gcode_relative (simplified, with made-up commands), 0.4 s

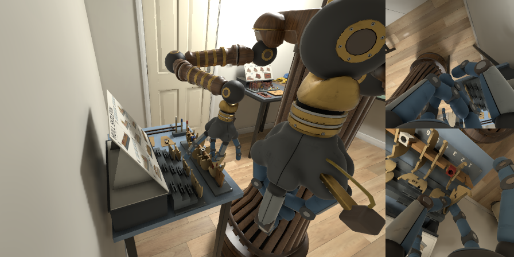R 475 18 169, 15 -3 -99, 18 98 0, 0, tips 0 -10 178, 116 0 176, 0 9 178, -116 0 177. L 581 412 357, -1 0 -100, 94 35 -1, 7, tips 0 19 169, -25 0 113, -1 -7 177, 15 0 151. Base. Camera 812 545 645, -36 -80 -49, -92 39 4

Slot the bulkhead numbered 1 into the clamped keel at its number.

T1 G91 G1 X-13.7 Y16.1 Z-14.2 A0.2 B0.1 C9.4 S0.0
T2 G91 G1 X0.0 Y0.0 Z0.0 A0.0 B0.0 C0.0 S3.8
T2 M100 (thumb) 0.0 -3.7 -4.0
